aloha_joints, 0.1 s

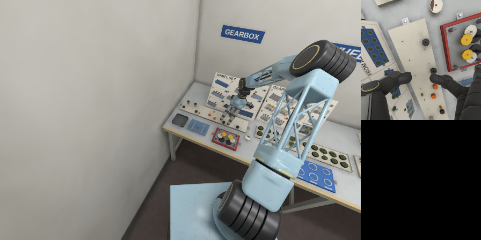R joints 39 54 26 92 -30 43 -131, 729 -253 93, -3 3 -100, -66 75 4, 39, tips 0 -32 157, 30 124 157, 0 30 160, -30 124 157. Torso joints 600. Base. Camera 16 199 931, 63 -3 -78, -5 -100 0
[0.682, 0.937, 0.458, 1.611, -0.518, 0.756, -2.280, 0.26, 0.000, -0.032, 0.157, 0.030, 0.124, 0.157, 0.000, 0.030, 0.160, -0.030, 0.124, 0.157, 0.600, 0.000, 0.000, 0.000]

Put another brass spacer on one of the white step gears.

[0.665, 0.934, 0.452, 1.600, -0.502, 0.764, -2.238, 0.20, 0.000, -0.027, 0.157, 0.030, 0.124, 0.157, 0.000, 0.025, 0.160, -0.030, 0.124, 0.157, 0.600, 0.000, 0.000, 0.000]
